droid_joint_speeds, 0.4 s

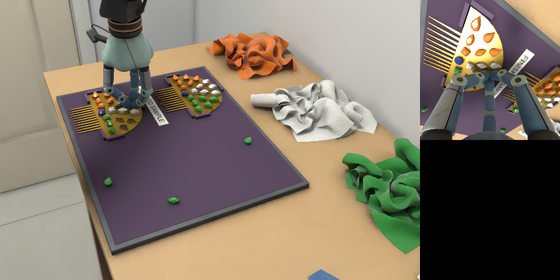R joints -34 45 80 -6 48 38, 470 330 834, 0 0 -100, 100 -1 0, 3, tips 0 -10 146, 8 4 146, -8 4 146. Torso joints 252. Base. Camera 278 -388 1335, 36 69 -63, 90 -43 3

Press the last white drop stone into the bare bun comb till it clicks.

[0.00, 0.03, 0.00, -0.01, -0.04, 0.00, 1.00, 0.000, 0.012, -0.008, -0.017, -0.010, -0.010, 0.015, -0.010, -0.011, -0.001, 0.000, 0.000, 0.000]
